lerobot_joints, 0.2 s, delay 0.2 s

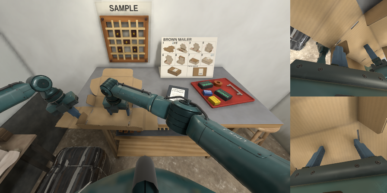R joints 68 -19 -76 44 52 -84 64, 513 140 866, 17 -1 -99, -5 -100 0, 85. L joints 58 65 -63 93 94 -79 50, 459 324 909, 2 -33 -94, 45 -84 30, 0. Torso joints 416. Base. Head 0 42. Camera 110 -1 1351, 74 0 -67, 0 -100 0
{"right_j1.pos": 67.8, "right_j2.pos": -18.9, "right_j3.pos": -76.5, "right_j4.pos": 43.9, "right_j5.pos": 51.9, "right_j6.pos": -84.4, "right_j7.pos": 64.1, "right_grip.pos": 78, "left_j1.pos": 57.6, "left_j2.pos": 65.2, "left_j3.pos": -63.3, "left_j4.pos": 93.1, "left_j5.pos": 94.3, "left_j6.pos": -78.9, "left_j7.pos": 50.1, "left_grip.pos": 0, "t1.pos": 416.1, "forward.pos": 0.0, "left.pos": 0.0, "turn_left.pos": 0.0, "pan.pos": 0.0, "tilt.pos": 42.1}

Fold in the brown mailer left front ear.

{"right_j1.pos": 66.7, "right_j2.pos": -19.8, "right_j3.pos": -77.2, "right_j4.pos": 41.3, "right_j5.pos": 51.8, "right_j6.pos": -82.6, "right_j7.pos": 62.5, "right_grip.pos": 78, "left_j1.pos": 56.1, "left_j2.pos": 60.3, "left_j3.pos": -63.7, "left_j4.pos": 93.7, "left_j5.pos": 97.6, "left_j6.pos": -80.8, "left_j7.pos": 54.6, "left_grip.pos": 0, "t1.pos": 415.1, "forward.pos": 0.0, "left.pos": 0.0, "turn_left.pos": 0.0, "pan.pos": 0.0, "tilt.pos": 42.1}
